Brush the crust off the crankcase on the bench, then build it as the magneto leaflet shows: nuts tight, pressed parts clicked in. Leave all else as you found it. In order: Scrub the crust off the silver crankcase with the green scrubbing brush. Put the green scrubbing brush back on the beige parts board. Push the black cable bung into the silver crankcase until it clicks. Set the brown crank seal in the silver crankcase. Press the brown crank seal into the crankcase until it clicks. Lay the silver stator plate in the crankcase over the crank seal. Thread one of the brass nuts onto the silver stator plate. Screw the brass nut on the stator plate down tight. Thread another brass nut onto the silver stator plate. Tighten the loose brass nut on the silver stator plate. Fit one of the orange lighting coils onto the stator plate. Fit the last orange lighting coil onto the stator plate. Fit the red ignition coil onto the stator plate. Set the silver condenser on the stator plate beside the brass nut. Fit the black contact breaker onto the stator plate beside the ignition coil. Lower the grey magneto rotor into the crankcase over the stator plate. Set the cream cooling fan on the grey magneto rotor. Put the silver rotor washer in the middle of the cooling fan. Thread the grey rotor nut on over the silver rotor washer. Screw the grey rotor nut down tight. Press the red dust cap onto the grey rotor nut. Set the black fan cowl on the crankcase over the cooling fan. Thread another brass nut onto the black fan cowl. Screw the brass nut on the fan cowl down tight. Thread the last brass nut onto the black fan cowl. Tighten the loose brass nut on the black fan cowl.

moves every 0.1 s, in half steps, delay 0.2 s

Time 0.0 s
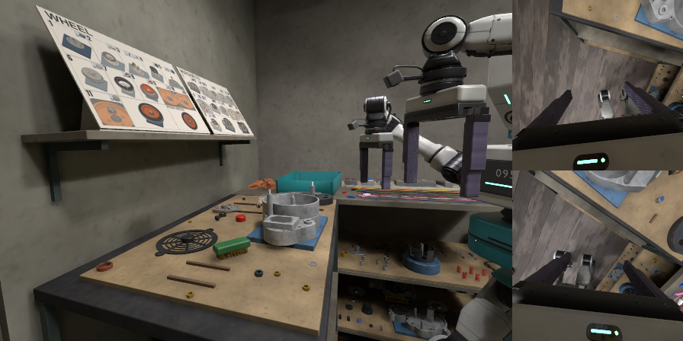C507 R596542451500600500496500600128e638487512 L579527360500600500496500600128e640475318

hold
R500496500 L500496500
R500484500e500484500 L500484500e500484500
R500470500e500468500 L500470500e500468500
R500458500e500460500 L500458500e500460500
R500450500e501458498 L500450500e499458504
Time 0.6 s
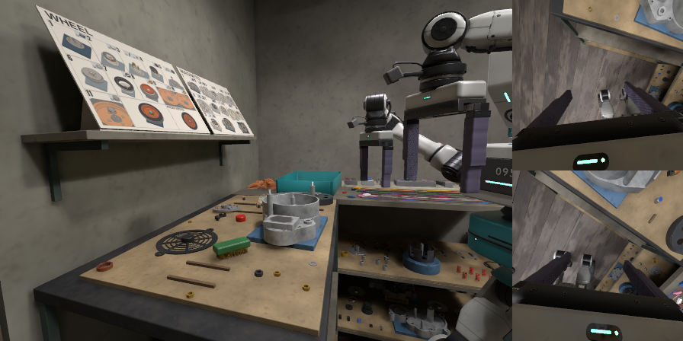C507 R596538451500600500496500600128e638483512 L579523360500600500496500600128e640471318

R500452500e501458498 L500454500e499458502
R500456500e500458500 L500458500e500460500
R500460500e500460500 L500460500e500460500
R500462500e500460500 L500462500e500460500
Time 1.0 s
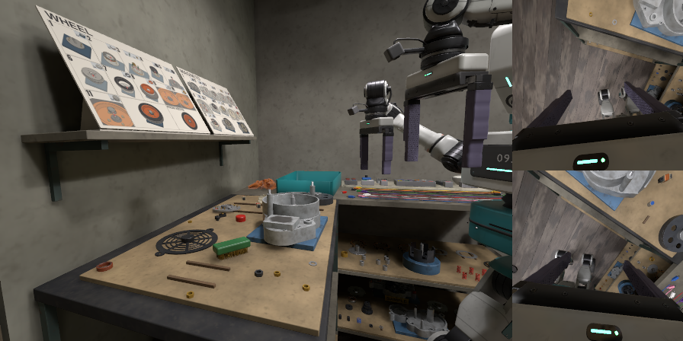C507 R596527451500600500496500600128e638474512 L579513360500600500496500600128e640462319

R500462500e500460500 L500462500e500460500
R500462500e500460500 L500460500e500460500
R500462500e500460500 L500460500e500460500
R500464500e499462502 L500462500e501460498
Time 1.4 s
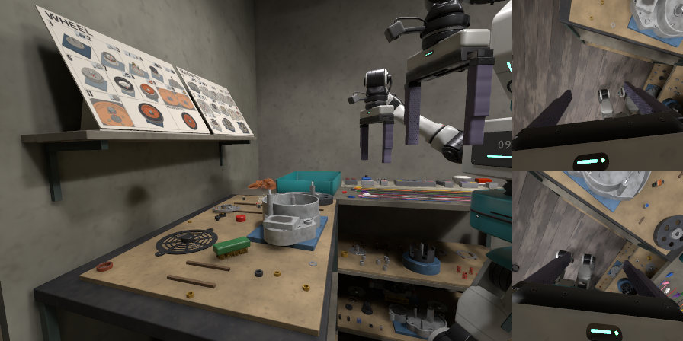C507 R596519451500600500496500600128e638465512 L579504360500600500496500600128e640453319

R500472500e499464504 L500472500e500462496
R500486500e499476502 L500486500e500476496
hold
hold
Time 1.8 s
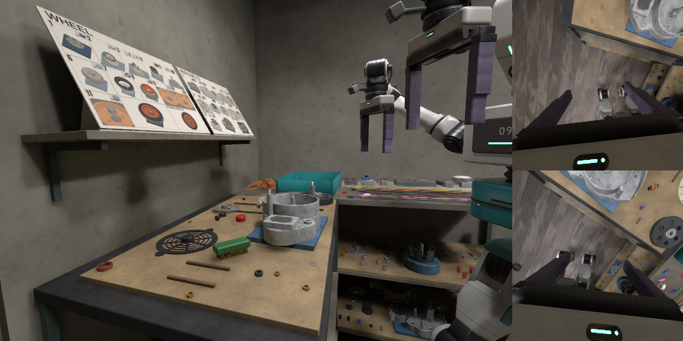C507 R596513451500600500496500600128e638458512 L579498360500600500496500600128e640445318

hold
hold
R496504511499498502500 L504508489499500502500
R490512526500498506460 L509522471500502504500
R482524547498494516460 L516538448502504511500
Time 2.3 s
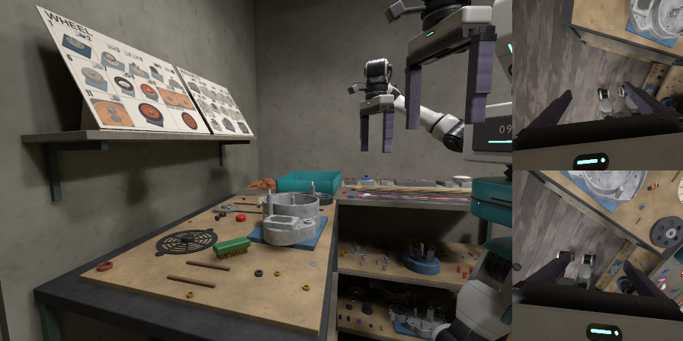C507 R596513451500600500495500600128e639458513 L579498360500600500496500600128e640446317

R475532565496490526460 L523550429502506518460e547532398
R469536576496488533500 L526556422501508524460e556550387
R466536579496488537460 L524560421501510526460e560572388
R470534572497490531460 L524560421500510528500
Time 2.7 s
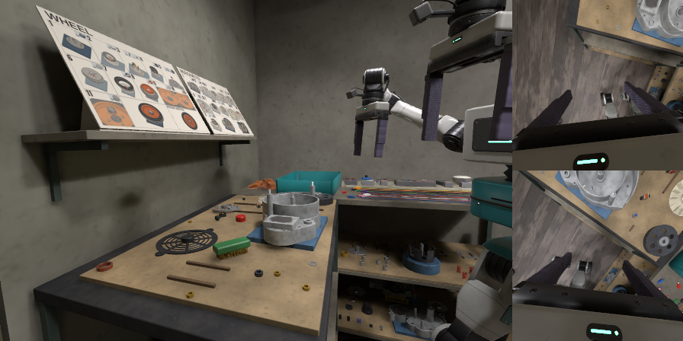C507 R590520466482598496488501599092e647469526 L584509345486599501500499600128e650453296

R476528562500492523467 L524560421499510525460e569592409
R484520543501496515500 L523554428498508521460e563596425
R490512526502498507500 L521550435499506515471
R496506511 L516534453499504508500
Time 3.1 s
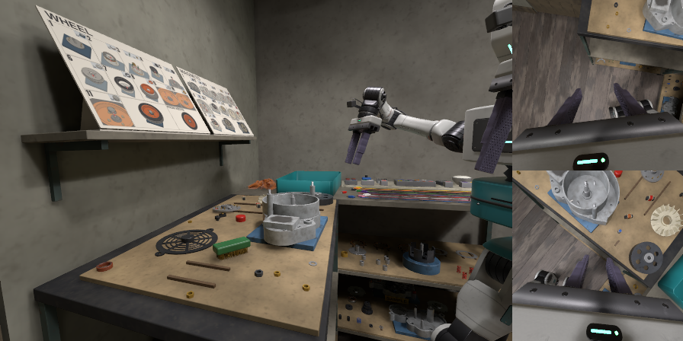C507 R585526478465593493482500598040e659483537 L588520330469595503508499600059e665473276

L511520472499502504500
R499500502 L505510487499500502500
hold
L500500500
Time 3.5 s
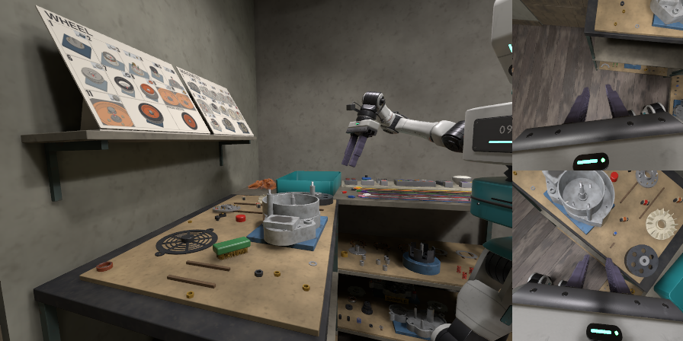C507 R585527480463593493482500598040e660484537 L591527321462593504510500599040e672483270

hold
hold
B507500500
B518500500
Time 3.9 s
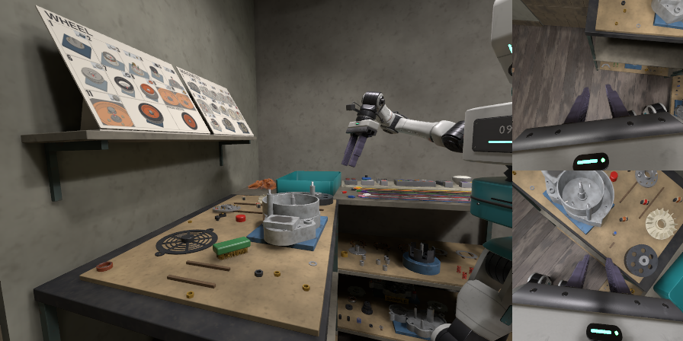C507 R585527481463593494482499598040e659484537 L591527321462593504510500599040e672483271

B530500500
B541500500
B551500500
B558500499
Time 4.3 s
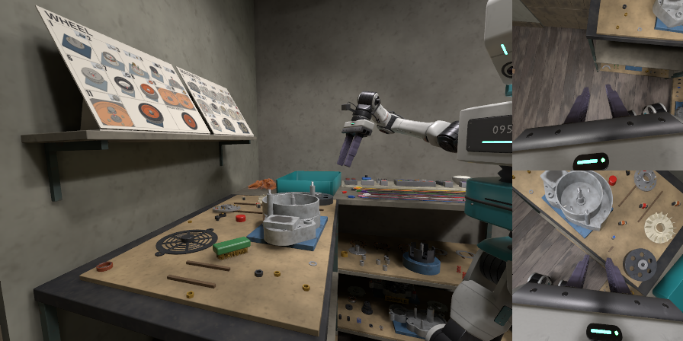C507 R575527480463593494482499598040e647484537 L582527320462593504510500600040e660483270

B561500499
B562500500
B561500500
B558500500
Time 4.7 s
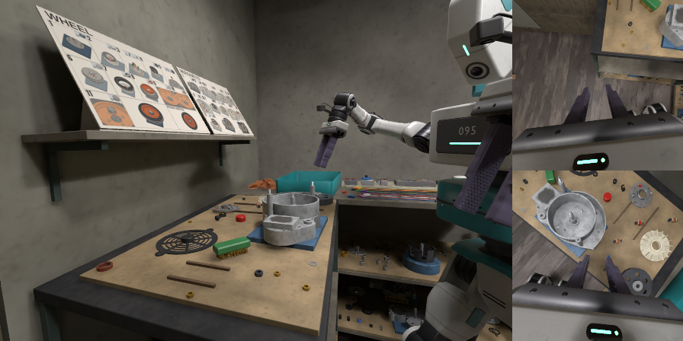C507 R549527479463593494482499598040e621484536 L556527319463593504510500599040e633483269

B552500500
B543500500
B532500499
B520500499
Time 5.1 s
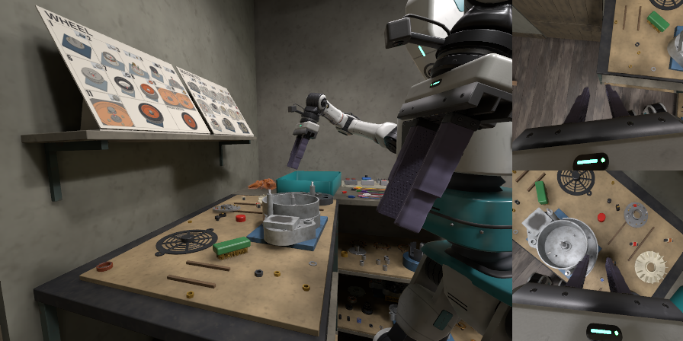C507 R524527478464593494482500598040e598484535 L531527318463593504510500599040e610483268

B509500500
B501500495
B499500485
B499500473
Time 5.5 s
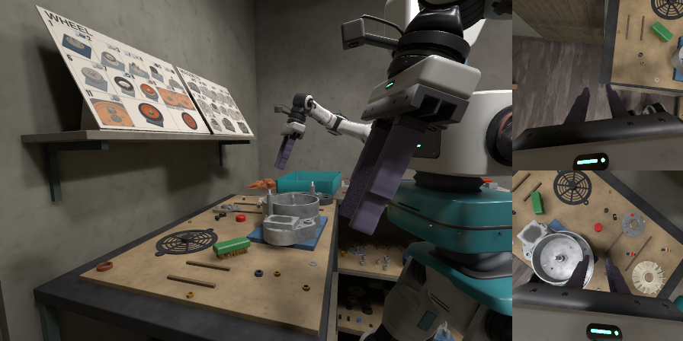C507 R517527478464593494482500598040e593484535 L523527318463593504510500599040e603483268

L497500503 B500500462
R499500502 B501500452
B501500443
R501500503 B500500436
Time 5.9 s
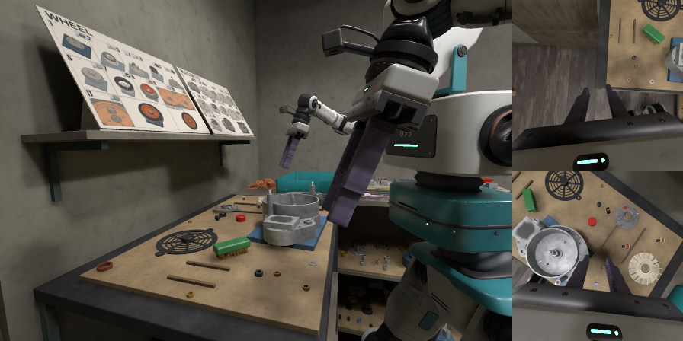C507 R527527491463593498493499600040e608484538 L514527331463593508522500598040e588482272

B500500430
B500500426
R500500500500502500500 L499500502 B500500424
B500500424
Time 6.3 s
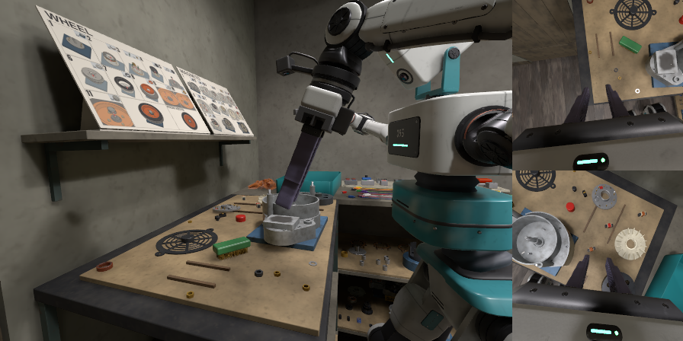C507 R545527508463593505512500599040e638485539 L503527353465593515539500592040e562482283

R500500500500500500500 B500500426
B500500430
B500500435
B500500441
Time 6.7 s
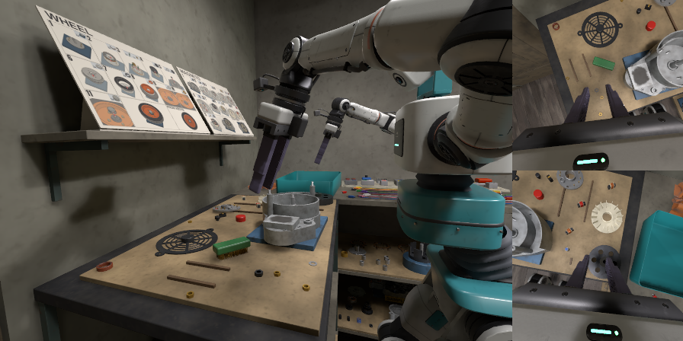C507 R575527526465593514537500593040e668485533 L495527387470593523561500579040e536482302

B500500449
L501500498 B500500459
R498500499 L499500497 B500500470
L499500497 B500500482
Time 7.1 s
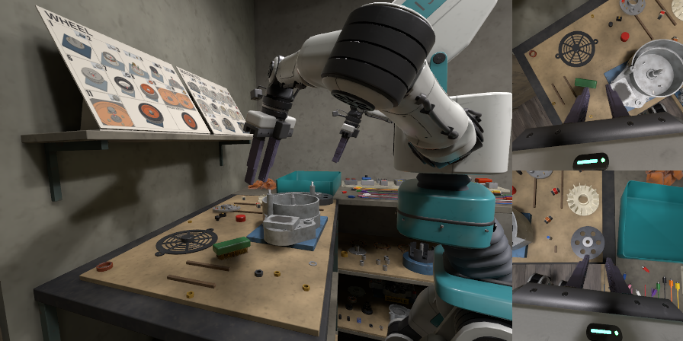C507 R594527532468593519551500586040e689485525 L494527407474593527572500569040e521482318

R498500499 B500500493
R498500499 L499500497
hold
hold
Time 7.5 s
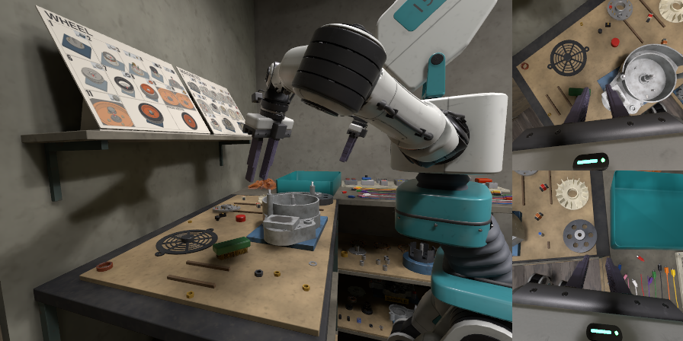C507 R599527534469593521555500584040e693484523 L494527413475593528575500566040e519483321

R500500500
hold
hold
L491514495500490496500
L482530487501476487512
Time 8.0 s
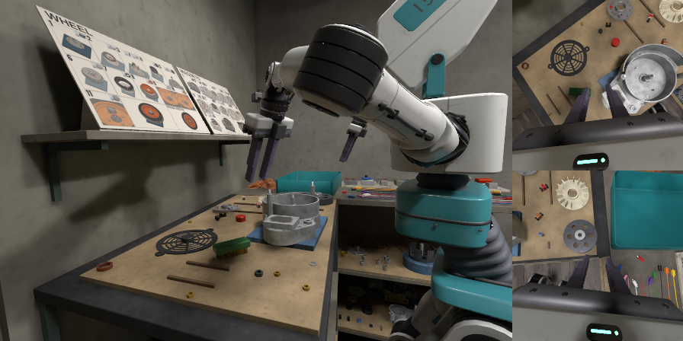C507 R599527534469593521555500584040e692484523 L494527412475593528575500566040e519483321

L472550479500452478500
L467560475501430470500
L467562475499418470500
L467558475494414470500
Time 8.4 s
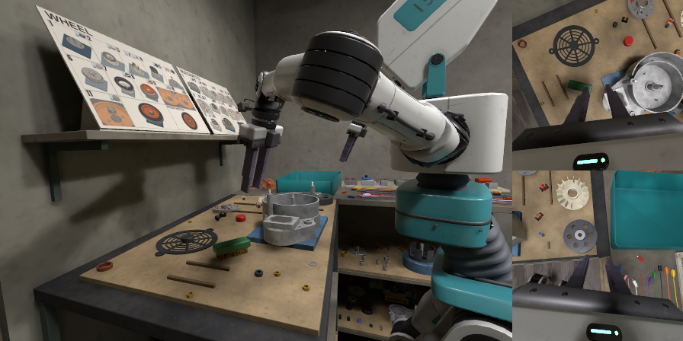C507 R599527534469593521555500584040e692484523 L488539408483597520540489591050e517485322

L468558473492414471500
L469558475490414475500e480508529
L469562475490420481500e480514529
L471562476488432487500
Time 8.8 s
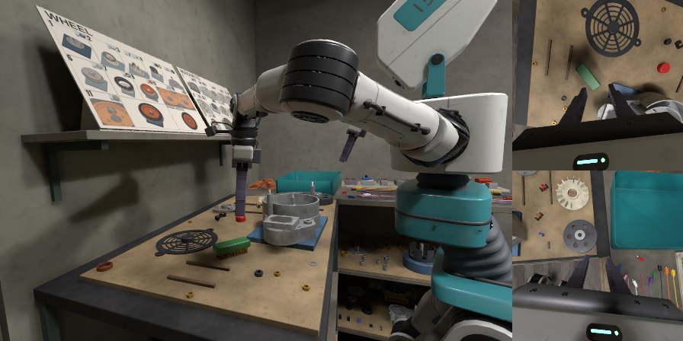C507 R599527534469593521555500584040e692484523 L481552402496600505474494596052e513485328

L480550484492458493500
L491534495498484499500
L498516499
L500504500500500500500
